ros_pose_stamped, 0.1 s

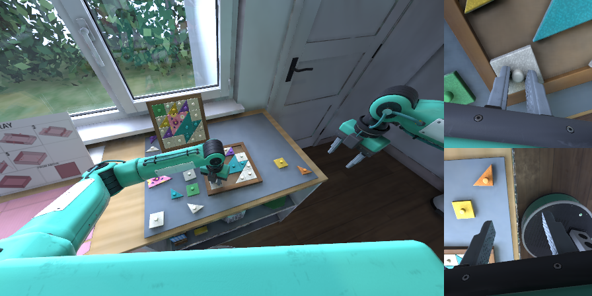R 432 -431 993, -1 0 -100, -92 -40 1, 60. L 459 11 800, 0 0 -100, -32 -95 0, 20. Base. Head -2 49. Camera 132 -5 1402, 66 -2 -75, -4 -100 0
right_pose: {position: {x: 0.4322, y: -0.4312, z: 0.9930}, orientation: {x: 0.836, y: -0.549, z: -0.002, w: 0.002}}
right_gripper: {position: 0.0602}
left_pose: {position: {x: 0.4587, y: 0.0110, z: 0.8001}, orientation: {x: -0.986, y: 0.165, z: -0.002, w: 0.001}}
left_gripper: {position: 0.0202}
base: {forward: 0.0000, left: 0.0000, turn_left: 0.000}
head: {pan: -0.038, tilt: 0.849}

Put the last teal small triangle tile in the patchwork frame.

right_pose: {position: {x: 0.4323, y: -0.4311, z: 0.9931}, orientation: {x: 0.836, y: -0.548, z: -0.001, w: 0.003}}
left_pose: {position: {x: 0.4586, y: 0.0122, z: 0.8143}, orientation: {x: -0.986, y: 0.165, z: -0.001, w: 0.001}}
left_gripper: {position: 0.0282}
head: {pan: -0.040, tilt: 0.849}
